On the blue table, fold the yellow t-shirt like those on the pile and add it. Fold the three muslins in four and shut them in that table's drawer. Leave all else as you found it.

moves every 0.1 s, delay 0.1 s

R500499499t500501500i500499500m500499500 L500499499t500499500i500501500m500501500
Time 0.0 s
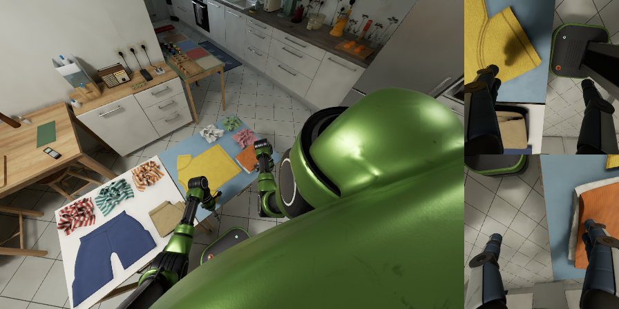C558 R549730359500600500442500582126t500425646i512574647m488574647e536655289 L467733304500600500557500418126t500575645i512426647m488426647e448652236

R499497499504502501500t500503501i500498501m500498501 L499497498501497500500t500497501i500503501m500503501
R497494499509506502500t500510503i500493502m500493502 L497494496502492500500t500490504i500508503m500508503
R495490499514509502500t500503500i500499500m500499500 L494490494502488501500t500497500i500501500m500501500
R494486499516511503500t500508503i500493502m500493502 L492487492503486501500t500491503i500507502m500507502
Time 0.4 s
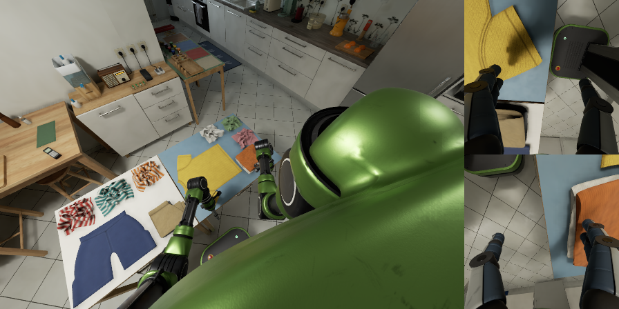C558 R548729359499600505445495584122t500431647i512570648m488570648e536655287 L466732303500600501561501421122t500570648i512430648m488430648e448653234

R492484500517512503500t500499498i500500499m500500499 L490483492503485501500t500502497i500500498m500500498
R491482500518512503500t500500498i500498499m500498499 L489482491503485501500t500500498i500501499m500501499
R489481501518512503500 L488480491503485501500i500500498m500500498
R488481502518512503500t500502499i500497499m500497499 L488479490503485501500t500497499i500503499m500503499
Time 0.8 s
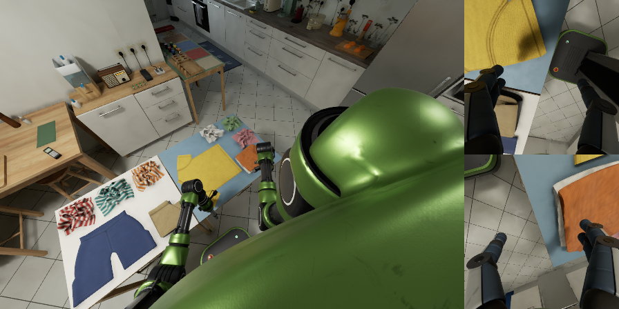C558 R546724361498597525457477587118t500432646i512567648m488567648e536656278 L463726302498600504574504433119t500568646i512432647m488432647e446654228

R488481502518512503500t500504499i500497499m500497499 L487479489503485501500t500496500i500504500m500504500
R487481501518512504500t500505500i500496500m500496500 L487480489503484501500t500495500i500504500m500504500
R486482501514513506500t500505500i500496500m500496500 L486480490502483501500t500495500i500505500m500505500
R485482502508516509500t500505500i500496500m500496500 L485480491502481500500t500496500
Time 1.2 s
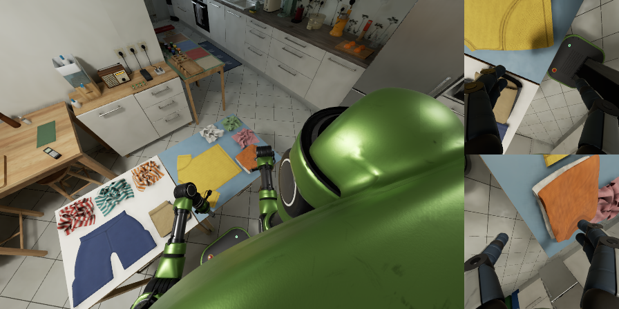C558 R542718362499590544471458586110t500437645i512563647m488563647e535656267 L459720299496600507584507447109t500563646i512437647m488437647e446656219

R483483502503518512500t500505500i500496500m500496500 L483481491501479499500t500496500i500504500m500504500
R481483502500519514500t500505500i500496500m500496500 L481481493501478499500t500496500i500504500m500504500
R478483500500519515500t500505500i500496500m500496500 L479481494501478498500t500496500i500505500m500505500
R475483499500519515500t500505500i500496500m500496500 L477480495501477499500t500496500i500505500m500505500
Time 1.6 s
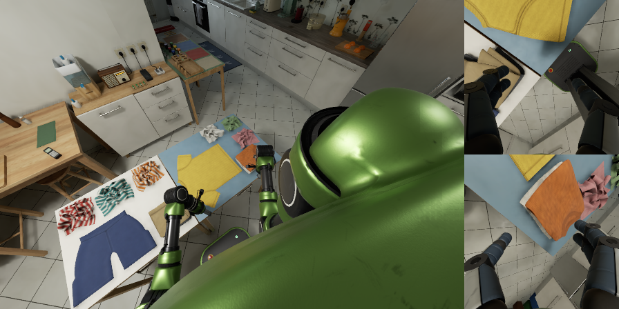C558 R536713363497588548494452587099t500443645i512558647m488558647e536655265 L453713297495600507595507468099t500558646i512442647m488442647e445656213

R473483498499519515500t500505500i500496500m500496500 L475480496501477498500t500496500i500505500m500505500
R471483497499519515500t500505500i500495500m500495500 L474479497502477499500t500496500i500505500m500505500
R469483497499519515500t500505500 L472480498502477499500t500496500i500505500m500505500
R468484497499519515500t500505500i500495500m500495500 L472480499501478499500t500495500i500505500m500505500
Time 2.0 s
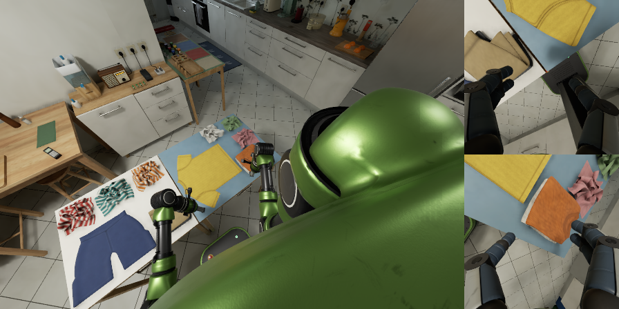C558 R527707363494587549522454586088t500449645i512553647m488553647e536655265 L445707296495600507600505494089t500554646i512448647m488448647e446656208

R467484496499520516500t500505500i500495500m500495500 L471480500501478499500t500495500i500505500m500505500
R467484496499520516500t500505500i500495500m500495500 L471480501501478499500t500495500i500505500m500505500
R466483496500520516500t500505500i500495500m500495500 L471481501501477499500t500495500i500505500m500505500
R467483496500519515500t500504500i500495500m500495500 L472481502501477498500t500495500i500505500m500505500
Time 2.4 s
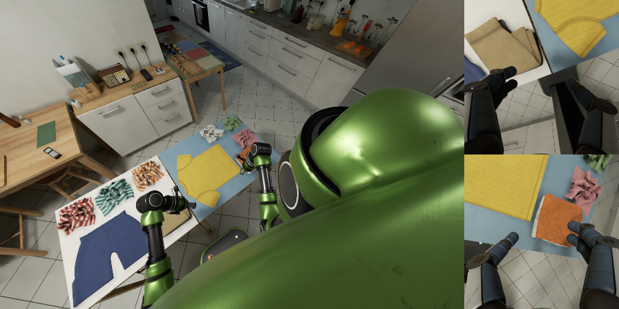C558 R517703362490586549545460580078t500454645i512549647m488549647e537655263 L437701296495600507599504517079t500549646i512453647m488453647e447656207

R467483496500519515500t500505500i500495500m500495500 L474482502501477498500t500495500i500505500m500505500
R468484496499519515500t500504500i500495500m500495500 L475482504502478499500t500495500i500505500m500505500
R467484496497520513500t500503500i500495500m500495500 L476483504501478499500t500495500i500505500m500505500
R467483497494520509500t500503500i500495500m500495500 L476483506500478499500i500503500m500503500
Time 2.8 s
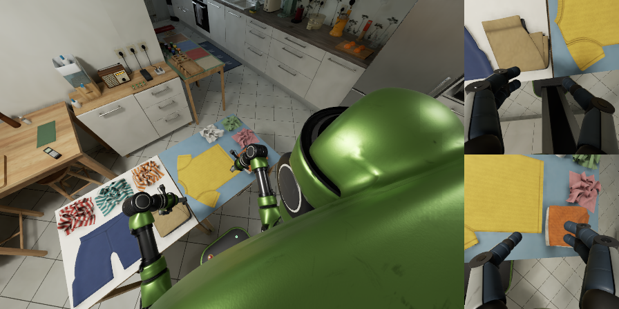C558 R507698360487585552570471565066t500460645i512542647m488542647e540656258 L428696296496600507590501544066t500542646i512459647m488459647e449657207

R465482497491521506500i500495500m500495500 L476483508500479499500t500489498i500508499m500508499
R463482498489521505500t500506500i500496500m500496500 L475483510499479499500t500496500i500503500m500503500
R462482498488521504500t500513498i500491499m500491499 L474483511499479499500t500490498i500508499m500508499
R460481497487521504500t500504500i500497500m500497500 L474483512499479498500t500501501i500500501m500500501
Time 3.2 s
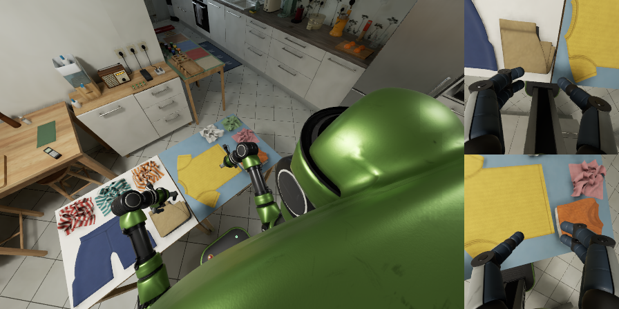C558 R495693360493589545586482548056t500464645i512537647m488537647e541657261 L420691299496600505576500565052t500534645i512465646m488465646e447658210

R460480497487521504500t500507499i500493499m500493499 L473483513500479498500i500500501m500500501
R460480497487522504500t500496501i500499500m500499500 L473483514499479499500t500502501i500500501m500500501
R460480497487522504500 L474484514499479499500i500501500m500501500
R461481497487521503500t500497501i500500501m500500501 L475484515499480499500
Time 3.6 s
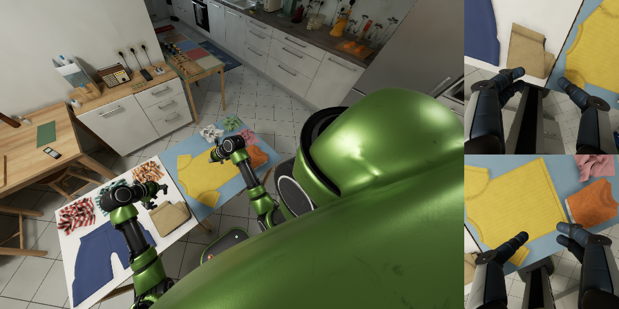C558 R482687359499594533596491528045t500469645i512531646m488531646e539657271 L411685303497600503558499581051t500534646i512466647m488466647e444657215

R463482497488521503500 L476486514499480498500t500497499i500502499m500502499
R465483497488521503500t500501500 L477486514500479499500t500494499i500505499m500505499
R468485497488522504500t500503500i500498500m500498500 L479487512500479499500t500497500i500503500m500503500
R472486497487522504500t500506499i500495499m500495499 L481489511499479499500t500492499i500507499m500507499
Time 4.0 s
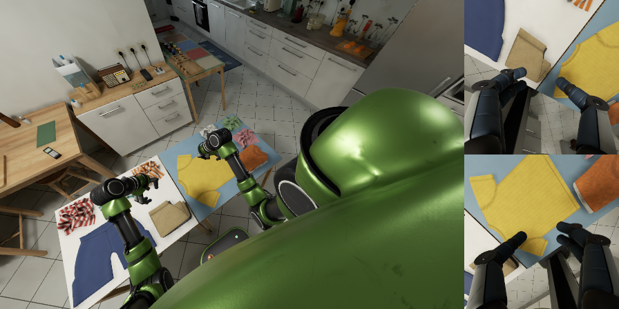C558 R470681358502598519600497505047t500467646i512531647m488531647e533657280 L403681308498600501538499593044t500530645i512469646m488469646e440657222

R476488498487521504500t500503499i500497499m500497499 L484490509499479498500t500499500i500501500m500501500
R481490499487521504500t500507499i500494499m500494499 L487492508499479498500t500501500
R486493499490517503500t500499500i500501500m500501500 L491493505500484499500t500503501
Rt500498501 L496496502500490500500
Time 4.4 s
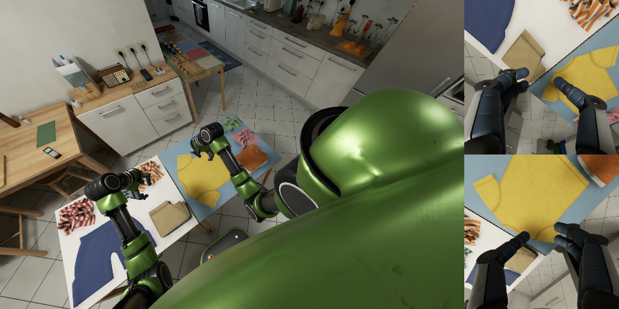C558 R462678357501600504598500481036t500473645i512527646m488527646e527656287 L398678312500600500514500599040t500529645i512472646m488472646e438656226

hold
hold
hold
hold
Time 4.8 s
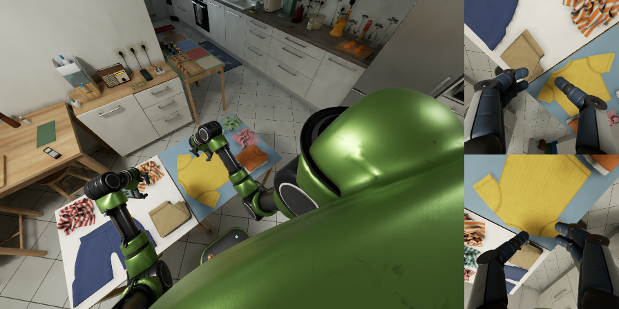C558 R461677356500600500597500475041t500470646i512529646m488529646e526656289 L397677312500600500508500600042t500530645i512471646m488471646e437656226

L500500500
hold
R501499499
hold
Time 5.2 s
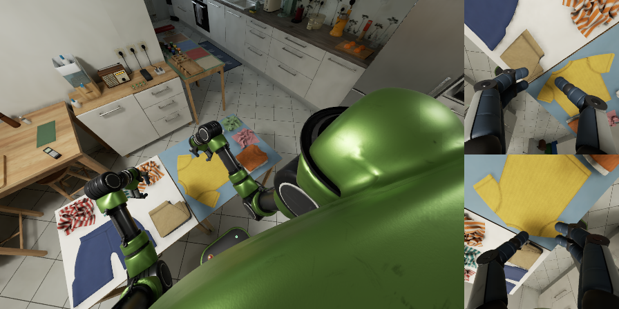C558 R460677357500600500597500475042t500470646i512529646m488529646e526656289 L397677312500600500508500600042t500530645i512471646m488471646e437655227

hold
hold
R501499499
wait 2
B500499500
B501493501
L501499499 B504483502
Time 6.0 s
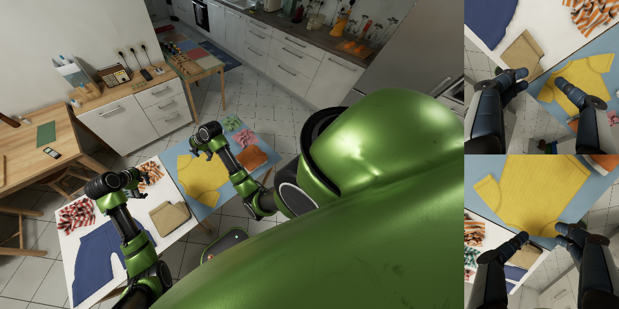C558 R461677357500600500597500475042t500470646i512529646m488529646e526656289 L397677312500600500508500600042t500530645i512471646m488471646e437655227

B507471503
B509460504
B510450505
B512444505
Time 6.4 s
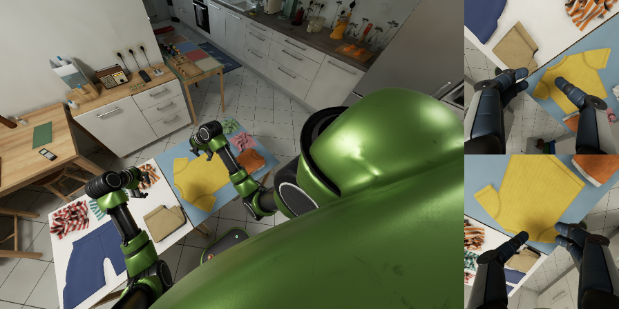C557 R464675366501600501597500474042t500470646i512529646m488529646e529654298 L400675322500600500509500600042t500530645i512471646m488471646e440653237

B513440505
B513438506
B513438507
B513442506
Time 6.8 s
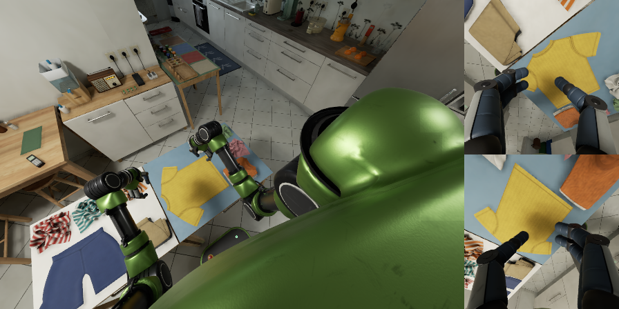C557 R460674362500600500597500474042t500470646i512529646m488529646e522653291 L396675318500600500509500600042t500530645i512471646m488471646e433653230

B511447505
B510454504
B508463504
B506474503
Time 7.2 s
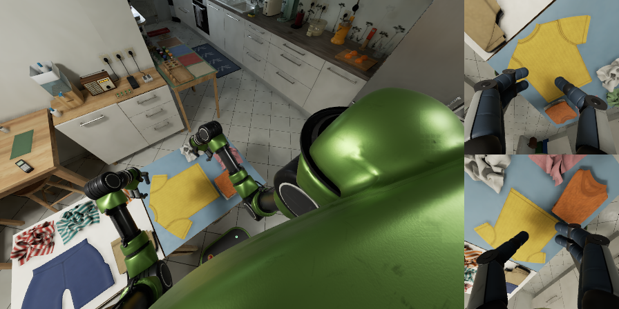C559 R461676358500600500596500473042t500470646i512529646m488529646e523655287 L396676314500600500510500599042t500530645i512471646m488471646e433655226

B503485502
hold
hold
hold
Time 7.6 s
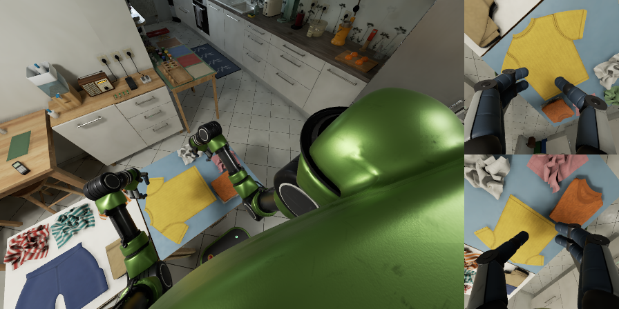C558 R461676357500600500597500475042t500470646i512529646m488529646e527654290 L398676313500600500508500600042t500530645i512471646m488471646e438654227

hold
hold
hold
R502501500 L502500500
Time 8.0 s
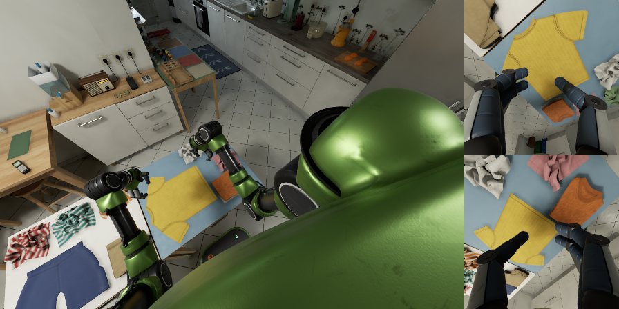C558 R464678361500600500597500475042t500470646i512529646m488529646e529657294 L400679317500600500508500600042t500530645i512471646m488471646e441657231

R501504499e500505501 L501504499e500505501
R500510498e499511501 L500511498e500511501
R500518498e499519501 L500519498e499519501
R500525499e500524500 L500526498e500524500
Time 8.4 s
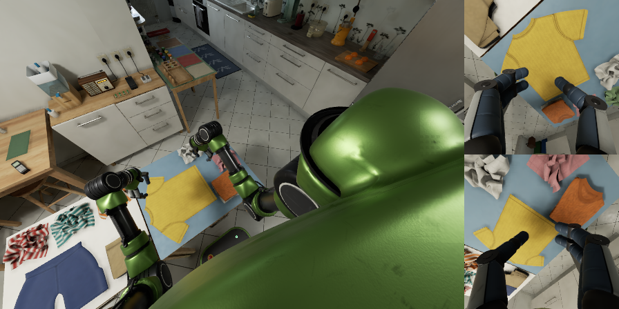C558 R463678357500600500597500474042t500470646i512529646m488529646e528655289 L399678312500600500509500600042t500530645i512471646m488471646e439655227

R500532499e501527499 L500532499e500527499
R501531499e500528500 L501531500e500527500
R501530499e500528500 L501530500e500528500
R501528499e500528501 L501527499e500528501
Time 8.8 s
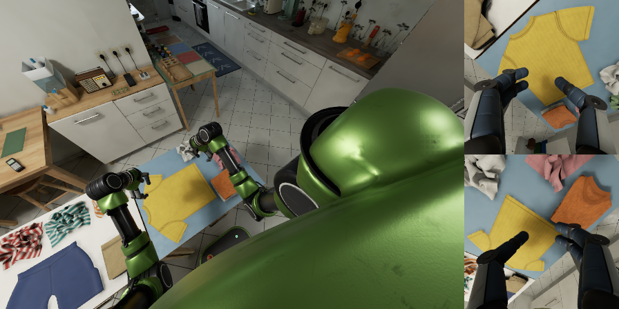C557 R460676360500600500597500474042t500470646i512529646m488529646e526652291 L396677316500600500509500600042t500530645i512471646m488471646e437652229

R501528499e499528501 L501527498e500528501
R501527499e499528501 L500527499e499528501
R501527499e499528501 L500527499e499528501
R500527499e499528501 L500527499e499528501
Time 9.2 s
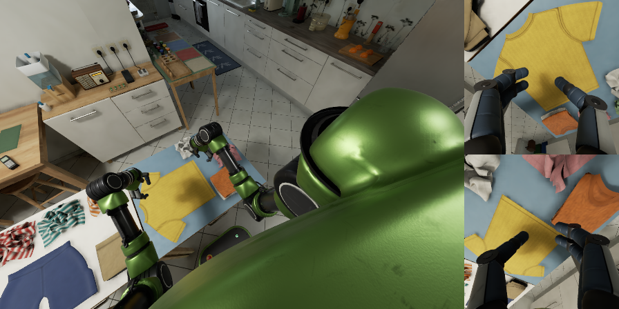C558 R462679351500600500597500475042t500470646i512529646m488529646e527655283 L398679307500600500509500600042t500530645i512471646m488471646e438655221

R500528499e499528501 L501528499e500528501
R500527499e499528501 L501527499e499528501
R501527499e499528501 L501528499e500528501
R501527499e499528501 L501527499e499528501
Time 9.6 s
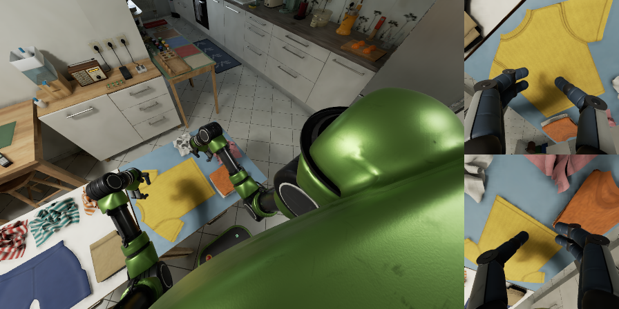C558 R464679358500600500597500474042t500470646i512529646m488529646e529654289 L400679315500600500509500600042t500530645i512471646m488471646e439654228

R501527499e499528501 L500527499e499528501
R501525499e499528502 L500525499e499528502
R500520499e498527503 L500520499e498527503
R500513499e498519503 L501513500e498519503
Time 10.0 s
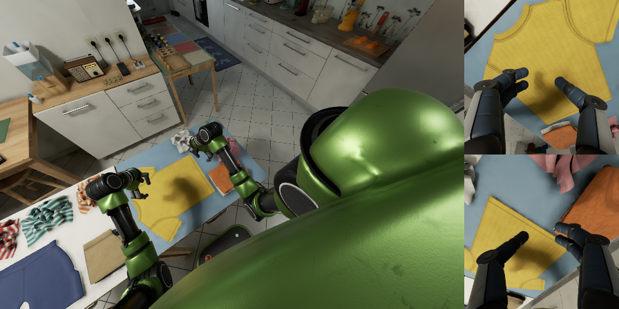C558 R459676359500600500597500475042t500470646i512529646m488529646e525652290 L395676314500600500509500600042t500530645i512471646m488471646e436652228

hold
hold
hold
R496502502500502500500t500501500i500499501m500499501 L496502505500499500500i500500501m500500501
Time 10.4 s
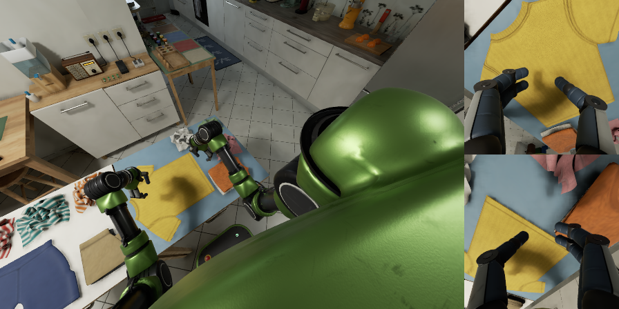C558 R462679356500600500597500474042t500470646i512529646m488529646e527658288 L399679312500600500509500600042t500530645i512471646m488471646e438658226

R491504505500505500500t500504499i500499500m500499500 L492504511500498500500i500499500m500499500
R485506509500507500500t500501500i500498500m500498500 L486506519500497500500t500496499i500502500m500502500
R480508511500507500500t500504499i500497499m500497499 L483508525500497500500t500498500
R477509512500507500500t500501500i500498500m500498500 L480509530500497500500t500496499i500504499m500504499
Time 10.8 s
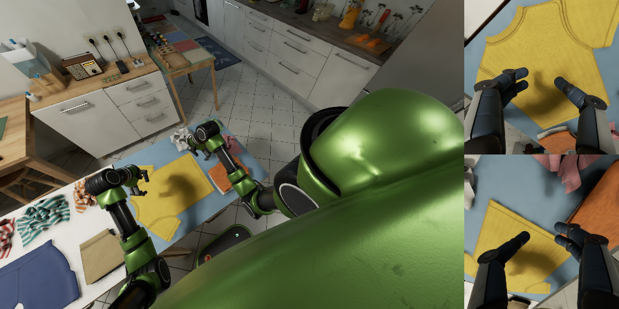C558 R459681358500600500595500469038t500472645i512528646m488528646e526657289 L395681316500600500507500600040t500528645i512472646m488472646e436657229

R475510513500507500500t500504499i500497500m500497500 L478509533500497500500t500500501i500502500m500502500
R473510514500507500500t500500501 L477509535501497500500t500497500i500502500m500502500
R472511515501507501500t500503500i500498500m500498500 L476510536501497500500t500500501
R472511515501507501500t500500501 L476511536501497501500t500497499i500502500m500502500
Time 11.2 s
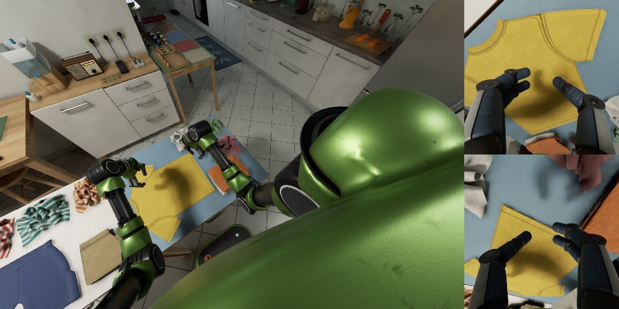C558 R450684362501600499592499462033t500475645i512525646m488525646e521656293 L388684327501600500503500600035t500526645i512474646m488474646e431654238

R473512514501508501500t500504499i500497500m500497500 L476512535500497501500t500499500i500499500m500499500
R474512513500508500500t500500501i500499500m500499500 L478512533500496501500t500501500i500501500m500501500
R477512512500507500500t500504499i500498500m500498500 L480512530t500501500i500499500m500499500
R481512511500507500500t500500501 L484512525501497500500t500497499i500502500m500502500
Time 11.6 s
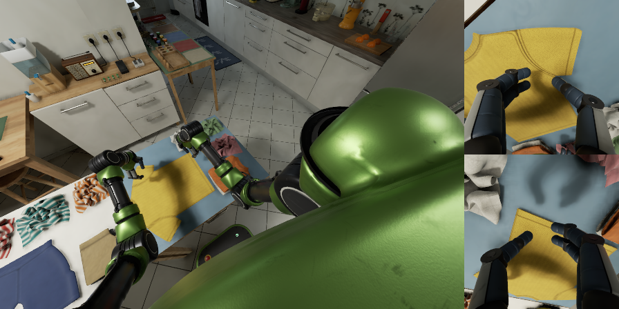C558 R441688367500600500589500454029t500477645i512523646m488523646e516653297 L380688339500600499499501600034t500526645i512475646m488475646e425649247

R485513509501507501500 L487512520501497500500t500499500i500501500m500501500
R489513507t500499500 L490513515t500497500i500502500m500502500
R492514506 L492513511t500493498i500505499m500505499
R494515505500501500500 L495515509t500501500i500500501m500500501
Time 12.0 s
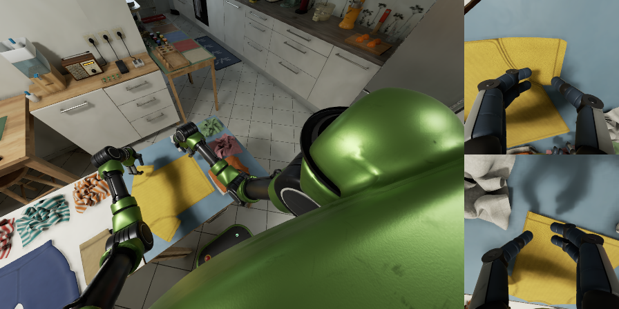C558 R436693370500600500585500448028t500477646i512522646m488522646e512651300 L376693345500600499496501600030t500523645i512476646m488476646e422644254

R494517504 L496516507t500503501
R495517503 L496517506i500498501m500498501
R496516503 L497516505
R497513502 L497513504
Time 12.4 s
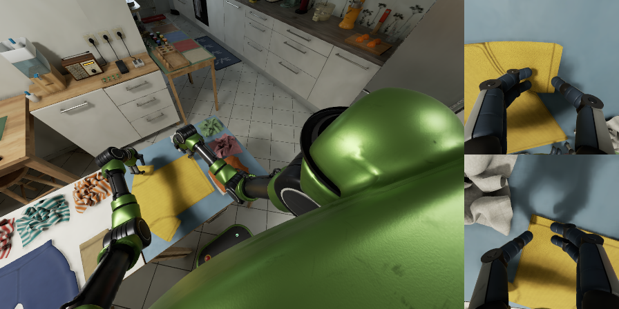C558 R434698372500600500585500447028t500477645i512522646m488522646e510650301 L374698348500600500496500600031t500524645i512477647m488477647e420642256

R498511502 L498511503
hold
hold
hold
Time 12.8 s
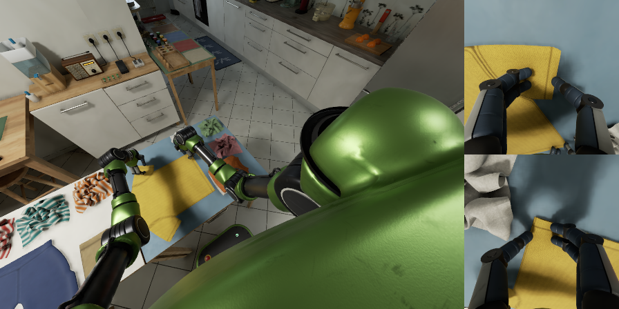C558 R433702373500600500585500447028t500477645i512522646m488522646e510650302 L373702349500600500496500600031t500525646i512476647m488476647e419641258

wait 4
R500499498 L501499498
hold
hold
hold
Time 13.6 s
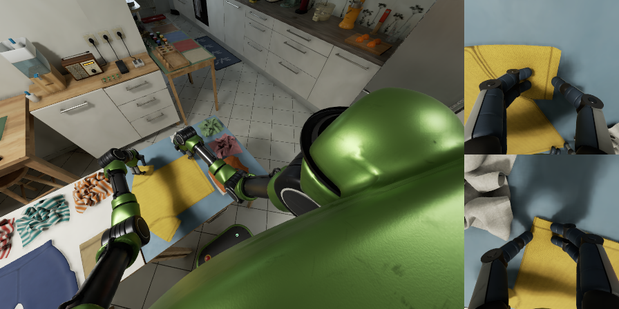C558 R433702373500600500585500447028t500477645i512522646m488522646e510650302 L374702349500600500496500600031t500525646i512476647m488476647e419641257

R501501499 L501500499
R501502500 L501502499
R501504500 L501503499
R501504500 L501504499
R500504499 L500504500
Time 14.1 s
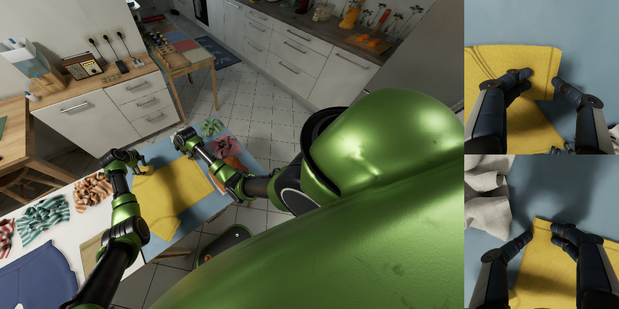C558 R433703373500600500585500447028t500477645i512522646m488522646e510650302 L374703349500600500496500600031t500525646i512476647m488476647e419641257

R501504499 L500504500
Ri500500501m500500501
hold
Lm500499500
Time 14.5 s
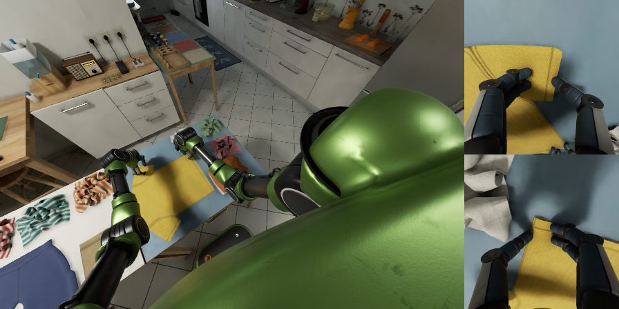C558 R433703373500600500585500447027t500477645i512521646m488522646e509650303 L373703350500600500496500600031t500525646i512476647m488476647e419640258

Ri500501501 Li500499500
L501503499t500501500
Ri500501501
Rm500501501
Rt500503499i500499500m500498500 Lt500497499i500501500m500502500
R502503499t500508497i500494498m500494498 L501502498t500491498i500506499m500506499
R502503498t500515494i500488496m500488496 L501501497t500483495i500512497m500512497
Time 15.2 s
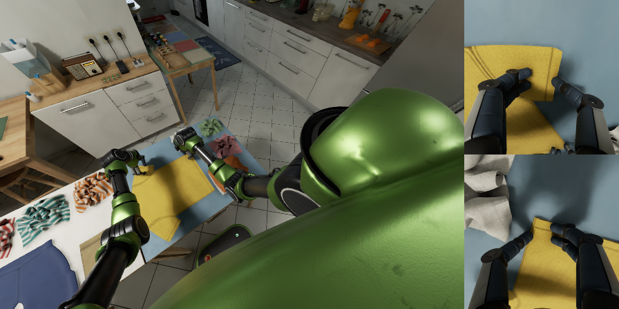C558 R433703373500600500585500447026t500479645i512521646m488521646e509650303 L373703350500600500496500600030t500524645i512476646m488477646e419640259

R503502498t500521491i500483494m500482494 L501501497t500477490i500518494m500518494
R503501498t500518492i500485495m500484495 L500500497t500480491i500517494m500517494
R503500498t500512495i500489497m500488496 L500499496t500489496i500511497m500511497
R503499497t500508498i500491498m500492498 L501499496t500495499i500507499
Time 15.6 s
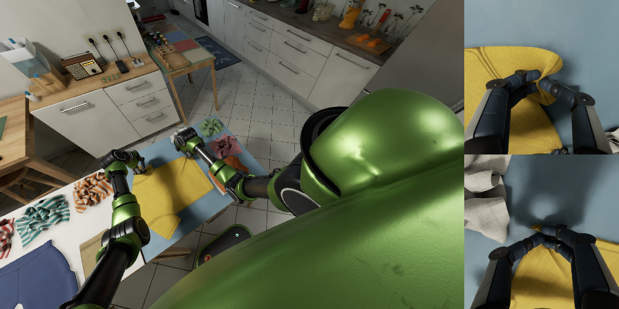C558 R434704372500600500585500447000t500496638i512508642m488507642e510650302 L374704348500600500496500600000t500505638i512490642m488490642e419641257

R503499497 L501499496t500496499i500506499m500506499
R503500497t500510496i500490496m500491497 L501499496t500494498i500507498m500507498
R503501498t500510496i500490496 Lt500494498i500506498m500506498
R503500498t500510495i500489495m500491496 L501500497t500489495i500510496m500510496
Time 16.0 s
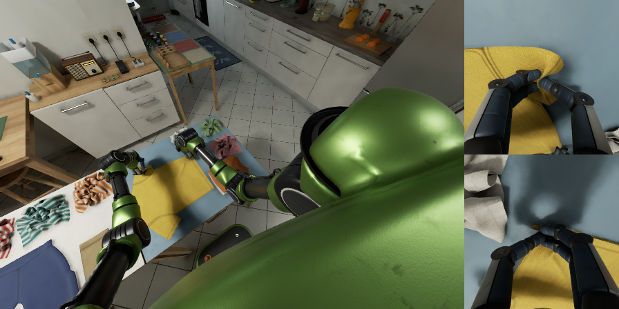C558 R434704372500600500585500447000t500497639i512507643m488505642e511651301 L373703348500600500496500600000t500506640i512491644m488491644e420642256

R504500498t500511495i500489496m500490496 L501500496t500489495i500511496m500511496
Ri500489496 Lt500487494i500512495m500512495
R503500498t500512494i500490496m500489496 L501499496i500513495m500513495
Ri500489495 Lt500486493
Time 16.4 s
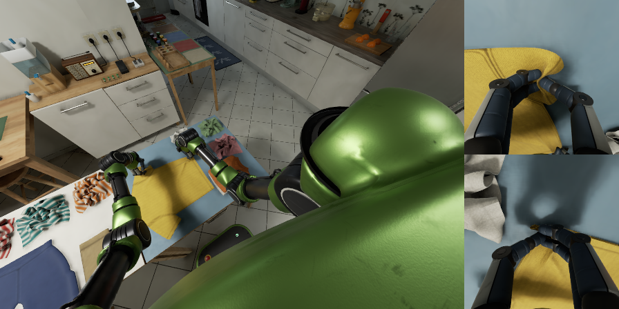C558 R435704371500600500585500447000t500498640i512504643m488504643e511651300 L374704347500600500496500600000t500505641i512491644m488492644e420642255

R502500499t500513493m500488495 L501500497m500513494
L500500497i500514494m500513494
Lt500485493
Ri500489495
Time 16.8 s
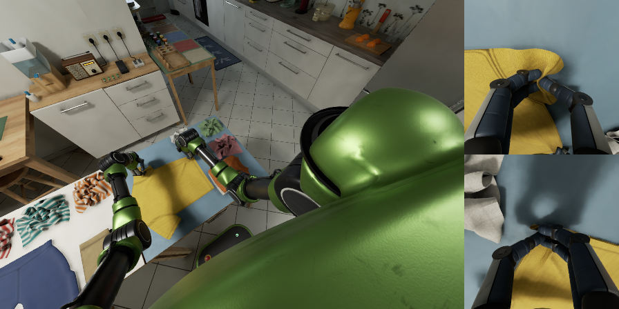C558 R436704371500600500585500447000t500497640i512503643m488504643e512651300 L374703346500600500496500600000t500505641i512492644m488492644e420643255

Lt500485492
Rt500514493 L501500499t500485492m500514494
Rm500488494
Li500515493
Rt500514492i500488494
Rm500487494
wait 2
R501498499 L501496498
R501496498t500515492 L502492497
R502493498 L503487496
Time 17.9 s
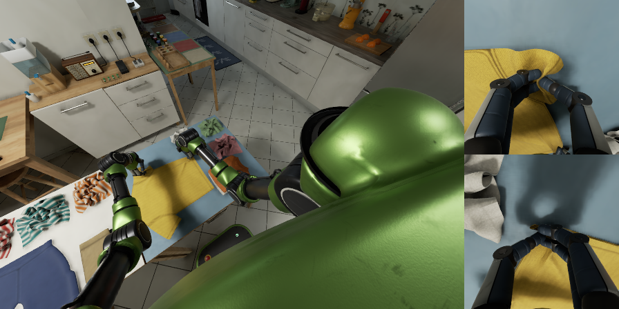C558 R436703371500600500585500447000t500498641i512503643m488503644e512651300 L374703346500600500496500600000t500505641i512491645m488492645e420643255

R502491497 L503483495
R502489497 L504480495
R502489497 L503480495
R502490498 L503482495m500515493
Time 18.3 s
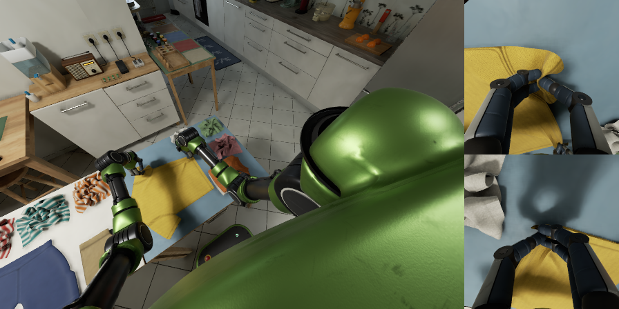C558 R436701370500600500585500447000t500498641i512503644m488504644e512652300 L375698344500600500496500600000t500505641i512491645m488492645e421644253

R501492498 L503486496
R501495499 L502491497
hold
hold
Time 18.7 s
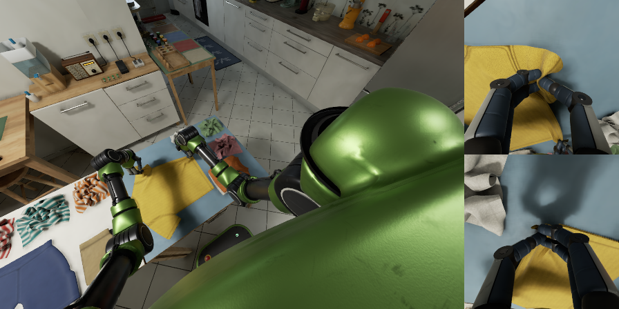C558 R436698370500600500585500447000t500498641i512503644m488504644e512652299 L375694343500600500496500600000t500505641i512491645m488492645e422645252

hold
R502498498502500501500 L503495496502499501500
R503496496503500502500 L506491494503499502500
R504495494504500502500 L509486490504498502500
R504494493504500503500 L511482488504498502500
